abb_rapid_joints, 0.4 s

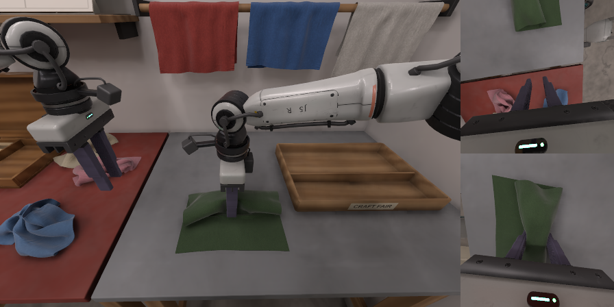R joints 110 9 -111 85 -69 74 -21, 462 -4 18, 1 0 -100, 100 1 1, 48. L joints 134 48 -125 101 -63 85 -47, 449 269 123, 0 0 -100, -100 0 0, 31. Torso joints 209. Base. Camera 157 0 412, 80 0 -60, 0 -100 0
T_ROB_R: MoveAbsJ [109.6,8.9,-111.4,85.4,-68.7,74.3,-20.5], vmax, fine, tool0;
T_ROB_R: g_MoveTo 47.7;
T_ROB_L: MoveAbsJ [133.7,47.7,-125.0,100.7,-62.8,85.3,-47.0], vmax, fine, tool0;
T_ROB_L: g_MoveTo 30.5;
Set_torso [208.6];
Set_base [0.0,0.0,0.0];

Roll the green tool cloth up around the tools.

T_ROB_R: g_MoveTo 47.5;
T_ROB_L: MoveAbsJ [134.4,49.1,-124.3,104.0,-64.2,84.5,-48.7], vmax, fine, tool0;
T_ROB_L: g_MoveTo 34.5;
Set_base [0.2,0.0,0.0];
